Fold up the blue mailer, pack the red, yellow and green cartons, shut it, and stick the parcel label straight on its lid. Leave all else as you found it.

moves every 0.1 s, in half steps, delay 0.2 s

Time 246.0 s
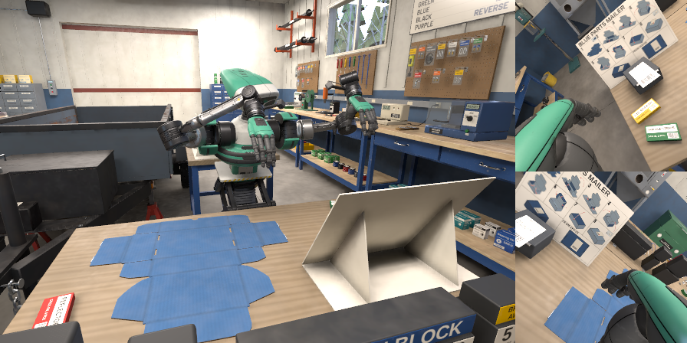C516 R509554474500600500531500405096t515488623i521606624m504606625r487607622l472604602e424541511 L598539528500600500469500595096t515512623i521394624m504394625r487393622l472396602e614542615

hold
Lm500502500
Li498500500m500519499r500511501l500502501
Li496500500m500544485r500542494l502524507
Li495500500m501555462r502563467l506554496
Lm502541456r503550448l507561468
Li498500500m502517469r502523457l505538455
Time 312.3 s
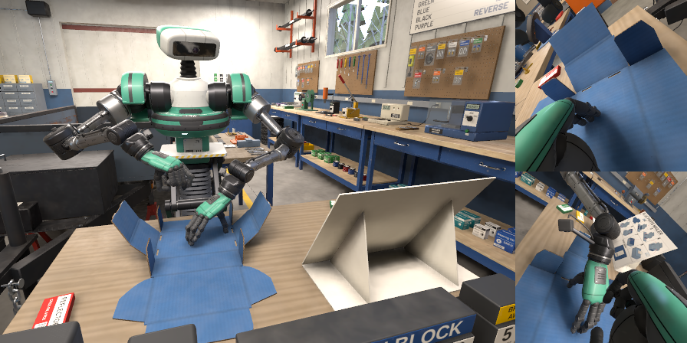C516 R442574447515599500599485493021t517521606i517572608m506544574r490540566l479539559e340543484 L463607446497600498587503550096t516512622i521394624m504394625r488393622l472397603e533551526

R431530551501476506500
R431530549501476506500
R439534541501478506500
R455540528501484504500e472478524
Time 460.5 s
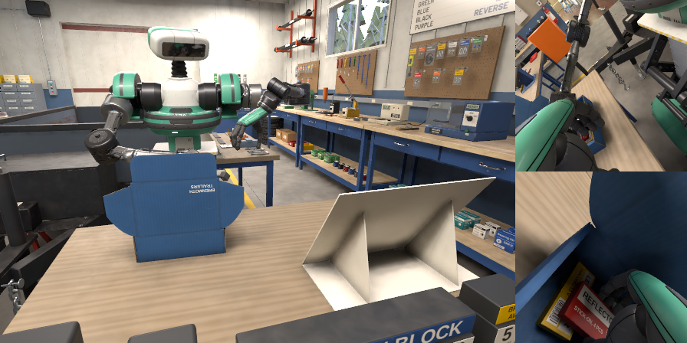C516 R450602439475597496521501402050t515513624i521578625m504578626r487573621l472574610e373546484 L492548498499600501598501521062t515491624i521415625m504415625r487415621l473412609e548506576

Rt500510499i500495499
R498504500t500504500i500498500m500499500r500499500
Rt500499500i500501500m500501500r500501500l500501500
Rt500499500i500501500m500502500r500502500l500502500
Rt500499500i500502500m500502500r500503500l500503500
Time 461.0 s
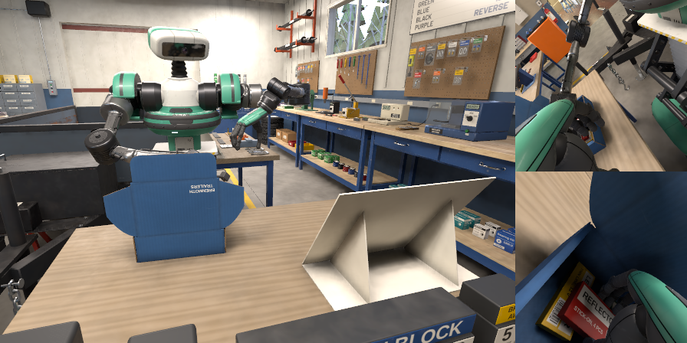C516 R450602439475597495521501402051t515512624i521578625m504578626r487573621l472574610e373546484 L492548498499600501598501521062t515491624i521415625m504415625r487415621l473412609e548506576

Rt500498500i500503500m500503500r500504500l500503500
Rt500495500i500506500m500506500r500509501l500507500
Rt500495500i500507500m500507500r501512501l500511500
Rt500497500r501513500l500510500
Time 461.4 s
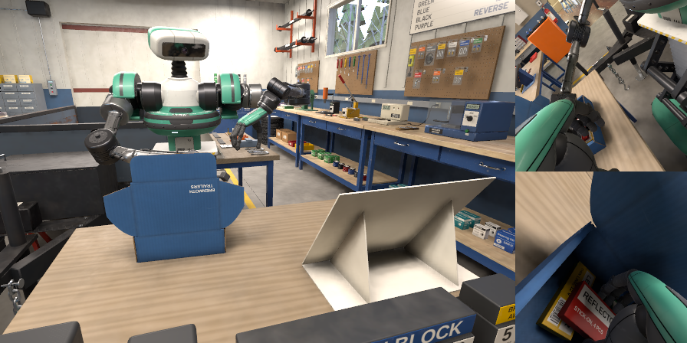C516 R450603439475597496521501402058t515509624i521582625m504582626r487578621l472579610e373547484 L492548498499600501598501521062t515491624i521415625m504415625r487415621l473412609e548506576

Rr500506500
Rt500501500
Rr500499500
R500494500
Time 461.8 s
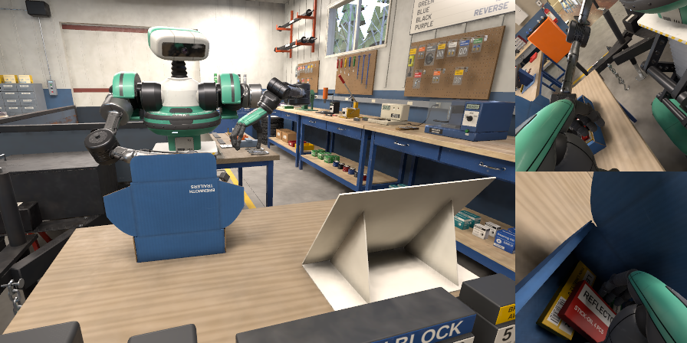C516 R450603439475597496521502402066t515506624i521587625m503587626r487588622l473588610e373547484 L492548498499600501598501521062t515491624i521415625m504415625r487415621l473412609e548506576

R500468500e498484490
R500440500l500502499e497474484
R500420500e496470482
R498416500e499472484
R498428500e500476488
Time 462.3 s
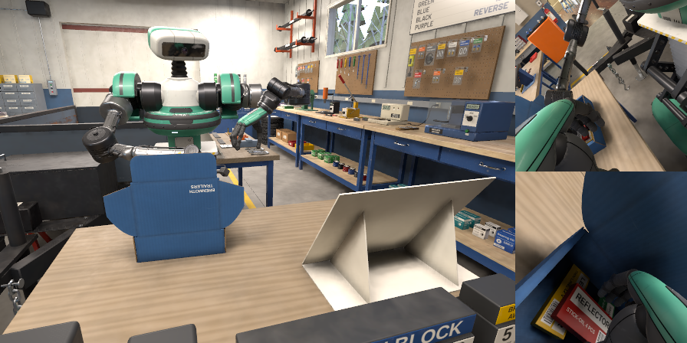C516 R450597439475597496521501402065t515507624i521587625m503587626r488588621l473587610e372544482 L492548498499600501598501521062t515491624i521415625m504415625r487415621l473412609e548506576

R500450502l499504499e502482491
R500474502
Rl499503499
hold
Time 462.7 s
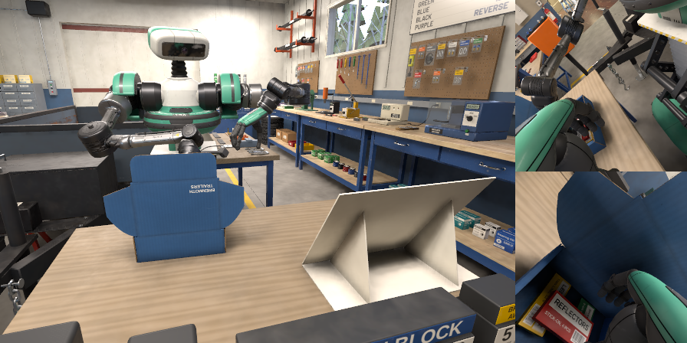C516 R450581439475597496521501402065t515507624i521587625m503587626r488588621l473588610e372538479 L492548498499600501598501521062t515491624i521415625m504415625r487415621l473412609e548506576

hold
R461494518
R424486538
R403482547
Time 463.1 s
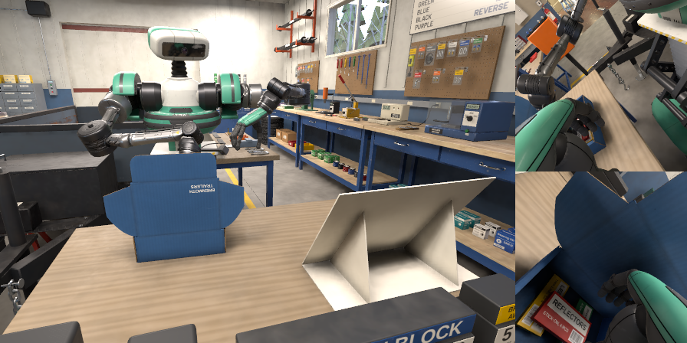C516 R449581439475597496521502402065t515507624i521587625m503587626r488588621l472590609e369539479 L493548498499600501598501521062t515491624i521415625m504415625r487415621l473412609e548506576

R404482549
R406484548e408494517
R408484548e410488521
R411484545e415488526
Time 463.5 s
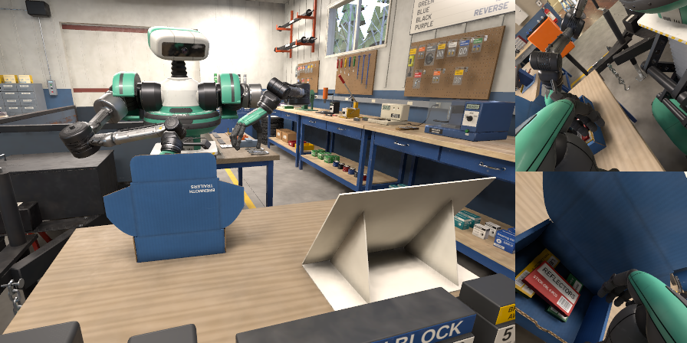C516 R430577449476597496521501402065t515507624i521587625m503587626r488588621l472590609e349539482 L492548498499600501598501521062t515491624i521415625m504415625r487415621l473412609e548506576

R420486539e424488528
R439490529e444488524
R459492521
R480496512
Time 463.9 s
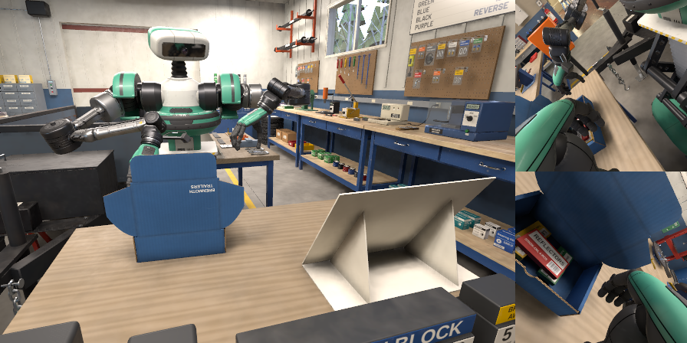C516 R412574458475597496521501402065t515507624i521587625m503587626r488588621l472590609e333537487 L492548498499600501598501521062t515491624i521415625m504415625r487415621l473412609e548506576

hold
hold
hold
R512488489485500495500t500498500i500502500m501502500r500502500l500502500 L502502471496486503500t500497500i500503500m500503500r500503500l500502500
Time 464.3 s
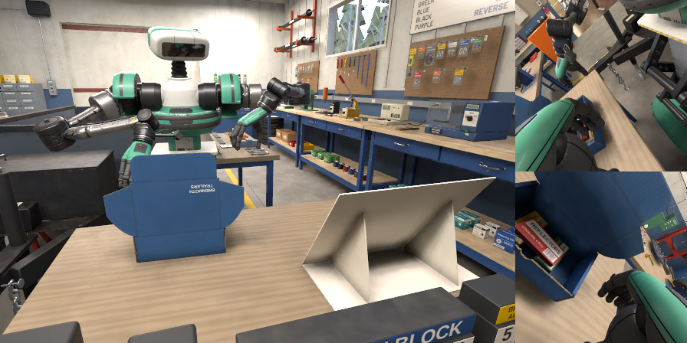C516 R409573460475597496521502402065t515507624i521587625m503587626r488588621l472590609e330536489 L493548498499600501598501521062t515491624i521415625m504415625r487415621l473412609e548506576

R525476481471498488500t500492500i500508500m501508500r500508500l500506498 L504504442493474506500t500495500i500505500m500505500r500505500l500504500
R532472477464496485500t500488500i500511500m500512500r500511500l500509496 L508504429493468508500t500495500i500505500
R534472475465494487500i500509500r500509500 L508504429493468508500i500502500m500501500l500503500
R534474475465494487500r500505500 L508504429493466508500t501485498i500508499m500504499
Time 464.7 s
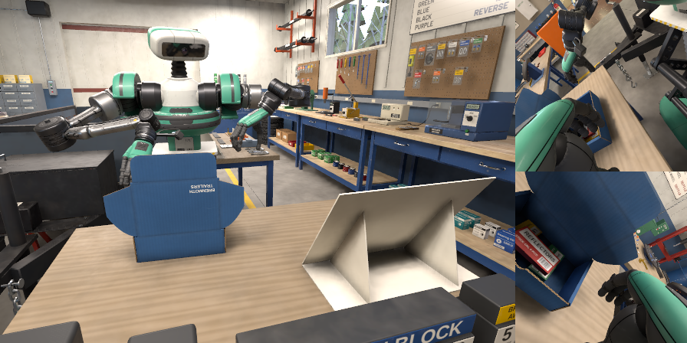C516 R412570457480597483522487403075t515502624i521592625m504592626r488593622l472593608e331537488 L493548490497600498594504533055t515488624i521418625m504418625r488418621l473416610e548510572

R532472477464496485500 L506504429491466508500t500497500i500502500m500501500
R530474477464496485500e505500497 L506504429491468506500t501488498i500507499m500505499
R530474475464496485500 L506504429493468506500t499507501i500497501m499500501
R532474475464494485500 L505504427493466506500
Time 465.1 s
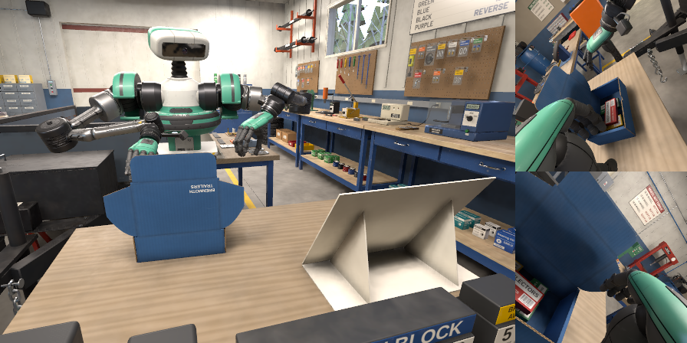C516 R420564450491590458522461411090t515494624i522599625m504599626r487600622l473597606e333537487 L494549475492599492583511554042t515479624i521424625m505421625r488419621l473418610e548517566

R532476475464494485500 L505504427491466508500m500498501
R532476475464496485500 L506504429491468508500
R532476475464496485500 L506504431491468506500
R532474475464494485500e517504492 L506504429491466506500
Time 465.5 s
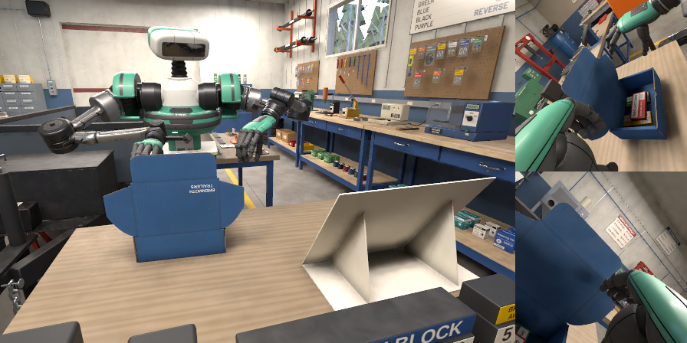C516 R426559445501579438520439423090t515494624i522599625m504599626r487600622l473597606e335538487 L495550461490599486570517570048t515484625i521421626m504421625r487419621l473418610e547522560

R532476475464494485500e519502492 L506504429491466508500e488516464
R531476473464496485500 L506504429493468508500
R531476473466496485500 L506504429493468506500
R532478469469496486500 L504506430491466506500
